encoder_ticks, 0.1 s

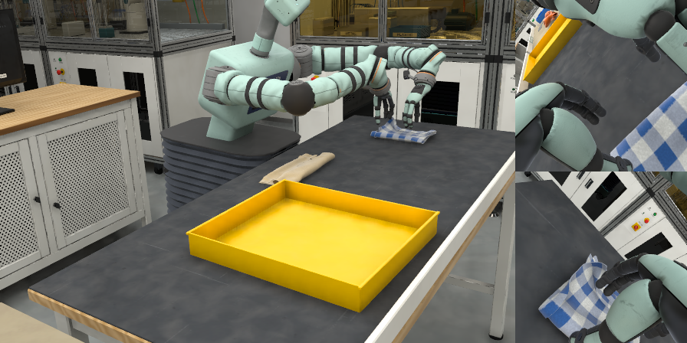R joints 107 37 -65 91 117 -70 4, 544 91 818, 0 3 -100, 2 100 3, 55, tips 13 5 105, 18 73 105, 4 73 105. L joints 103 54 -65 76 141 -84 -26, 641 90 818, 0 0 -100, 2 100 0, 55, tips 13 -6 105, 18 -73 105, 4 -73 105. Torso joints 65. Base. Camera 1235 -1558 1289, -55 76 -34, 82 57 -5
3264,2472,1309,3078,3379,1248,2099,55,13,5,105,18,73,105,4,73,105,3224,2663,1311,2907,3652,1091,1754,55,13,-6,105,18,-73,105,4,-73,105,65,0,0,2048

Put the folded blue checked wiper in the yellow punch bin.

3238,2441,1293,3064,3330,1278,2097,55,13,6,105,17,73,105,4,72,105,3185,2667,1312,2906,3638,1109,1712,55,13,-5,105,18,-73,105,4,-72,105,65,0,0,2048
